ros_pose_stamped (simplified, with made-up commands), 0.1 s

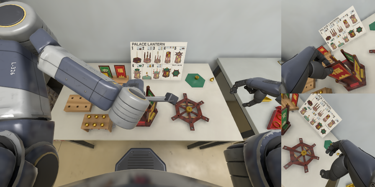R 348 -431 333, 0 1 -100, 97 26 1, 52, tips 15 13 124, 24 80 125, 7 80 125, -10 41 66, -21 39 59. L 342 2 346, 12 -6 -99, -99 -6 -12, 0, tips 16 -40 125, 17 -54 126, 7 -44 65, -10 -42 57, -22 -41 53. Base. Head 0 57. Camera 103 -2 749, 54 0 -84, 0 -100 0
right_pose: {position: {x: 0.3476, y: -0.4314, z: 0.3327}, orientation: {x: -0.609, y: -0.793, z: -0.005, w: 0.002}}
right_gripper: {position: 0.0522}
right_thumb: {thumb_x: 0.0148, thumb_y: 0.0130, thumb_z: 0.1244}
right_index: {index_x: 0.0236, index_y: 0.0803, index_z: 0.1252}
right_middle: {middle_x: 0.0066, middle_y: 0.0802, middle_z: 0.1251}
right_ring: {ring_x: -0.0098, ring_y: 0.0405, ring_z: 0.0663}
right_little: {little_x: -0.0211, little_y: 0.0393, little_z: 0.0595}
left_pose: {position: {x: 0.3418, y: 0.0024, z: 0.3459}, orientation: {x: -0.726, y: 0.685, z: -0.065, w: 0.020}}
left_gripper: {position: 0.0000}
left_thumb: {thumb_x: 0.0164, thumb_y: -0.0397, thumb_z: 0.1247}
left_index: {index_x: 0.0171, index_y: -0.0540, index_z: 0.1261}
left_middle: {middle_x: 0.0067, middle_y: -0.0441, middle_z: 0.0647}
left_ring: {ring_x: -0.0103, ring_y: -0.0423, ring_z: 0.0573}
left_little: {little_x: -0.0217, little_y: -0.0410, little_z: 0.0525}
base: {forward: 0.0000, left: 0.0000, turn_left: 0.000}
head: {pan: 0.001, tilt: 1.001}

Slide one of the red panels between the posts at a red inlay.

right_pose: {position: {x: 0.3476, y: -0.4313, z: 0.3327}, orientation: {x: -0.609, y: -0.793, z: -0.005, w: 0.002}}
right_gripper: {position: 0.0523}
right_thumb: {thumb_x: 0.0148, thumb_y: 0.0131, thumb_z: 0.1244}
right_index: {index_x: 0.0235, index_y: 0.0804, index_z: 0.1252}
right_ring: {ring_x: -0.0098, ring_y: 0.0406, ring_z: 0.0664}
right_little: {little_x: -0.0217, little_y: 0.0393, little_z: 0.0586}
left_pose: {position: {x: 0.3418, y: 0.0024, z: 0.3275}, orientation: {x: -0.726, y: 0.684, z: -0.065, w: 0.020}}
left_thumb: {thumb_x: 0.0171, thumb_y: -0.0474, thumb_z: 0.1222}
left_index: {index_x: 0.0182, index_y: -0.0450, index_z: 0.1231}
left_middle: {middle_x: 0.0067, middle_y: -0.0441, middle_z: 0.0646}
left_ring: {ring_x: -0.0104, ring_y: -0.0425, ring_z: 0.0569}
left_little: {little_x: -0.0212, little_y: -0.0406, little_z: 0.0529}
head: {pan: 0.003, tilt: 0.998}
